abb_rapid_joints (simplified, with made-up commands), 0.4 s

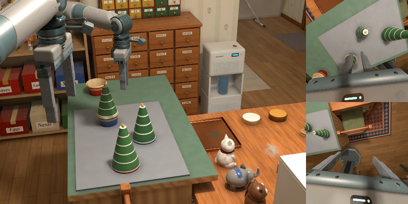R joints 118 30 -87 105 -62 100 -102, 511 -111 479, 0 0 -100, 0 -100 0, 128. L joints 103 75 -105 103 93 -88 28, 525 518 234, -1 0 -100, 0 -100 0, 30. Torso joints 829. Base. Camera 874 -953 947, -14 87 -47, 99 14 -3
T_ROB_R: MoveAbsJ [118.2,30.5,-87.0,105.4,-61.8,99.7,-102.0], v10, fine, tool0;
T_ROB_R: g_MoveTo 128.0;
T_ROB_L: MoveAbsJ [103.3,75.0,-104.7,103.4,93.0,-87.7,27.9], v10, fine, tool0;
T_ROB_L: g_MoveTo 29.9;
Set_torso [828.7];
Set_base [0.0,0.0,0.0];

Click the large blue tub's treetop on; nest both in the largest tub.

T_ROB_R: MoveAbsJ [118.3,30.4,-86.9,105.4,-61.6,99.7,-101.9], v10, fine, tool0;
T_ROB_L: MoveAbsJ [99.4,63.3,-106.1,94.0,93.6,-81.9,29.9], v300, fine, tool0;
Set_base [-0.1,-0.1,0.0];
